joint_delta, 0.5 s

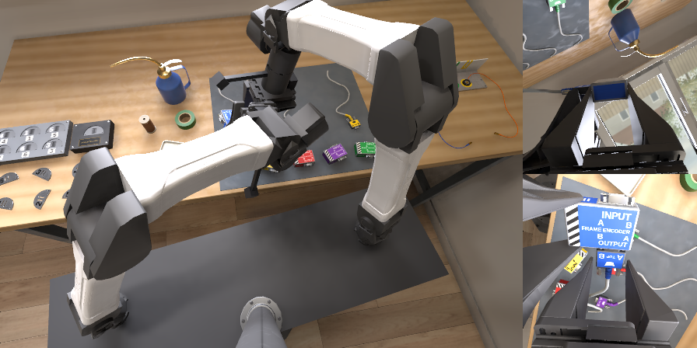R joints 19 19 89 68 76 105, 396 -94 160, -1 25 -97, 100 9 1, 40. L joints 69 35 75 56 157 49, 353 -54 173, 89 25 -38, -9 91 40, 39. Camera 11 -17 681, 39 -11 -91, -28 -96 0

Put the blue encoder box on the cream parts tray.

R439500463537504429500 L500499504490500496490
